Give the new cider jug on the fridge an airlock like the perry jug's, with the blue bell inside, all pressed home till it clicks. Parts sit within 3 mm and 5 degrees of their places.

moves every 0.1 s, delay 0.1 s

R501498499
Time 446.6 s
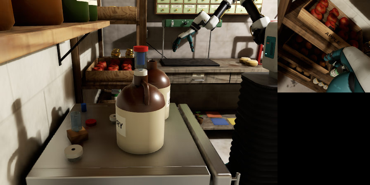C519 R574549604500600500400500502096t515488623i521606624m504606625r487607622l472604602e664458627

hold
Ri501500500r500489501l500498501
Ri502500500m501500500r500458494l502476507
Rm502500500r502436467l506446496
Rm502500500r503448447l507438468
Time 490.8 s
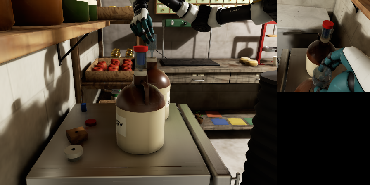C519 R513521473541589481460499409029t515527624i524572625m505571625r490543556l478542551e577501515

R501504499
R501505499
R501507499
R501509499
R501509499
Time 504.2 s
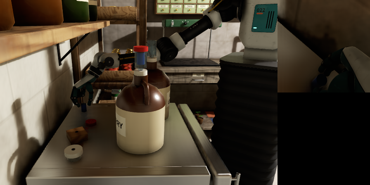C519 R437594484506598481404500471031t515524624i523570625m506570625r490540566l478539559e535537521

Rt500503500i500495500m500495500r500500501l500500501
hold
Rt500502501
Rt500500501i500495500m500495500
Rt500498500i500495500m500498500
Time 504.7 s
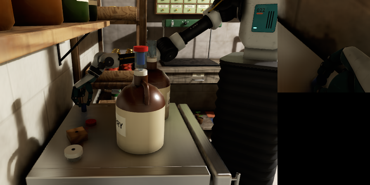C519 R437594484506598481404500471021t515529624i523564625m506565625r490540566l479539560e535537521

Rt500503499i500499500m500499500
Rt501509497i500499499m500499499r500500498l500500498
Rt501514496i500498498m500496498r500500497l501500497
Rt501512497i499496498
Ri499494499m499494498r500500497l501501497
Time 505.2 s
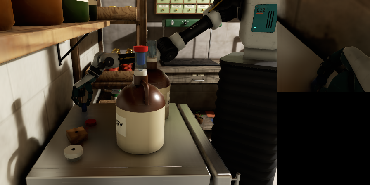C519 R437594484506598481404500471018t515531624i524563625m507564625r490540564l479539558e535537521

Rt501509498i499494499r500500497
Rl500500498
Rm500495498r500500497l500500498
hold
Rr500501497l500501498
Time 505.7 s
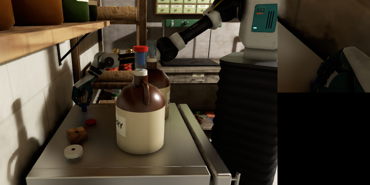C519 R437594484506598481404500471017t515531624i524563625m506563625r490540560l479540554e535537521

hold
hold
R503488498r500501498l500501498
R505478494499498501500
R512470483496493502500
R520467470493488503500r499501499l500501499
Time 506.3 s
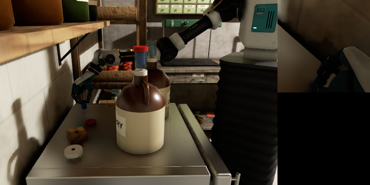C519 R438589483506598480405499469017t515531624i524563625m506563625r490542556l478541551e536537523

R525466460491484503500
R528465456489483503500
R531467456487483503500
R532467457486483504500
R531468459484484503500
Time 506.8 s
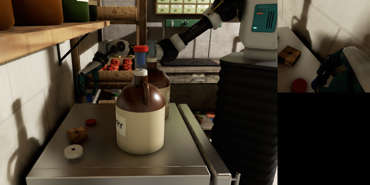C519 R451573461507593464417486446017t515531624i524563625m506563625r490542556l478542551e538540530

R532466459482485503500
R532466462481486502500
R532464464480486501500
R533462467479486500500
R534460470479486500500
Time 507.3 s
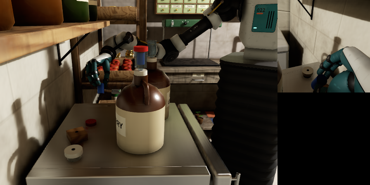C519 R467555440516578440434463434017t515531624i524563625m506563625r490542556l478542551e539540533

R537460477484486501500
R538461484492487503500
R536468494502489505500
R531477502510492506500
R526486508515494506500
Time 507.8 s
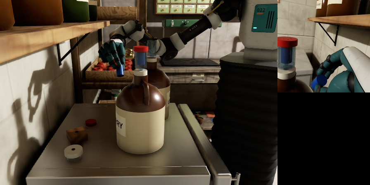C519 R485538431526571435452451427017t515531624i524563625m506563625r490542556l478542551e538539535

R523490511518495506500
R521490516521495506500
R522487520522493506500
R529481520520490506500
R537475518518487506500
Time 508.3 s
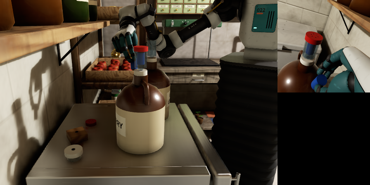C519 R497533440523591466465475410017t515531624i524563625m506563625r490542556l478542551e535535536

R546470516516483505500
R552469513513481503500
R551472511511482502500
R544477510509485501500
R534482507506488500500
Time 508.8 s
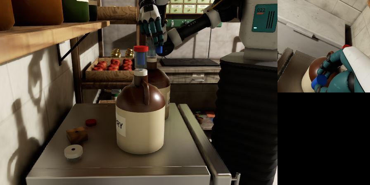C519 R520520449521598496493497400017t515531624i524563625m506563625r490542556l478542551e532531528

R525486505504491500500
R514492502502495500500
hold
R502499500500499499500
hold
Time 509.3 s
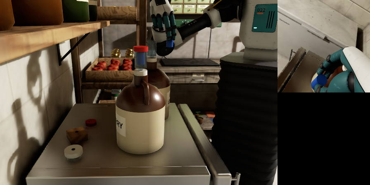C519 R529516451520598503503502400017t515531624i524563625m506563625r490542556l478542551e531530522

hold
R502498499 B501502499
Rt500509498i498494498r500501500 B505507494
B511514487
B518522480
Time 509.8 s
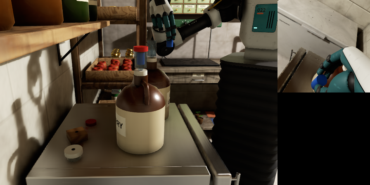C519 R528516451521598502503502400017t515531624i523562625m506563625r490543556l478542551e531529522

B524529475
B528535469
B533541463
B537545459
B541549456
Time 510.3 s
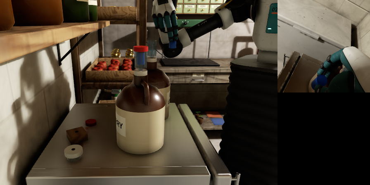C519 R530516441521598500491502400017t515530624i523562625m506563625r490543556l478542551e539530512

B542551454
B544552452
B545553451
B543552453
B543551454
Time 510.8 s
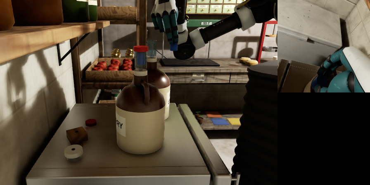C519 R528516427521598497476502403017t514530624i523562625m506563625r490543556l478542551e550529495

B540548457
B536544460
B532539464
B527533470
B522527476
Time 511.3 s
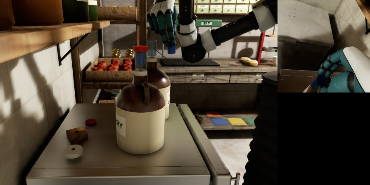C519 R524516413520598493460502409017t514530624i523562625m506563625r490543556l478542551e557529478

B516520482
B510512489
hold
hold
hold
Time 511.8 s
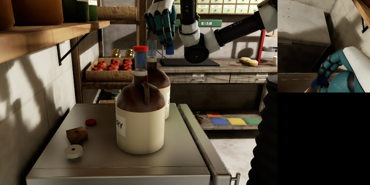C519 R522516409520598492455502411017t514530624i523562625m506563625r490543556l478542551e559529472

Rt501511497i500495498m500497499
hold
hold
hold
hold
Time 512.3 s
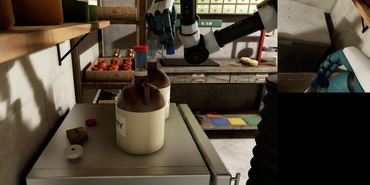C519 R523516409520598492456502410017t514531624i523562625m506563625r490543556l478542551e559529471

hold
hold
hold
R499496505501498500500
R497494513501497500500
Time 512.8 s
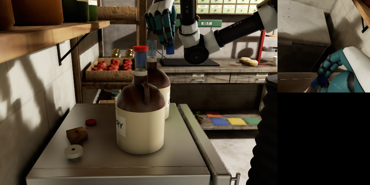C519 R523516410520598492456502410017t514531624i524562625m506563625r490543556l478542551e559529471

R494491525501495500500
R492490534501493500500
R491487541501491501500
R491487545501491501500t502510497m500495498
R492488547500491501500
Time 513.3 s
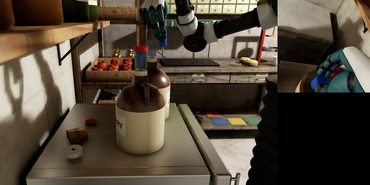C519 R518511427520598497467504406017t514531624i524562625m506563625r490543556l478542551e561519484

R493489548499491500500
R494491548498492500500
R495493549498493501500
R496496549497493501500
R497498548497493501500
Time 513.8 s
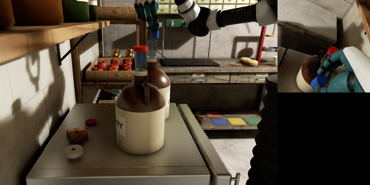C519 R515508452519598497481500402017t515531624i524563625m506563625r490543556l478542551e570504499

R498501542497494501500
R499503534498495501500
R500504524499497501500
R501503516499498501500
R501501508
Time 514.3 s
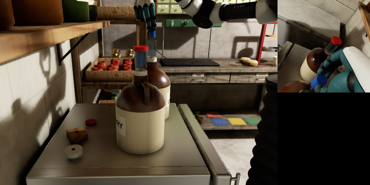C519 R514509471518598493489495401017t515531624i524563625m506563625r490543556l478542551e576496505

R501500503
R501499500
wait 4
R501499498
hold
hold
R501499499
